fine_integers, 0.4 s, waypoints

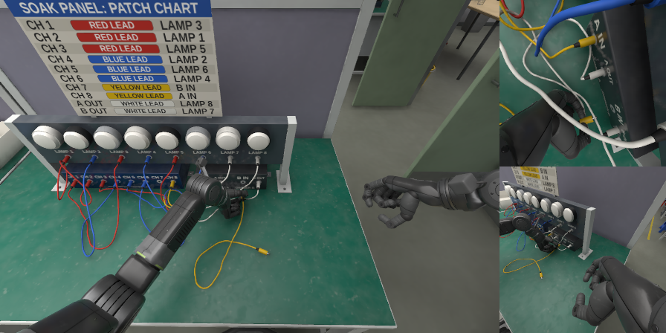R 349 -281 1028, -20 46 -86, 95 31 -6, 13, tips 17 27 106, 17 67 108, 6 44 74, -10 40 66, -21 39 59. L 526 13 837, 40 -81 -43, -1 -47 88, 1, tips 17 -35 106, 21 -56 108, 7 -46 62, -10 -43 55, -22 -42 50. Base. Head 0 47. Camera 70 -2 1485, 68 0 -73, 0 -100 0
34852,-28060,102754,-15821,-21380,-3602,1300,1739,2734,10606,1739,6684,10794,640,4384,7376,-968,4044,6574,-2095,3935,5922,52570,1326,83720,20235,2485,4303,79,1749,-3480,10629,2081,-5556,10806,676,-4563,6165,-1032,-4321,5541,-2199,-4188,5022,0,0,0,7,8207

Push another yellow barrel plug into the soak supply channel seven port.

34876,-28059,102749,-15818,-21376,-3595,1289,1745,2727,10607,1714,6731,10786,640,4377,7320,-975,4039,6520,-2142,3934,5855,52825,1394,83651,20292,2598,4127,24,1871,-4496,10154,2091,-4552,10280,676,-4483,6245,-1064,-4290,5574,-2147,-4160,5055,25,0,1,4,8198
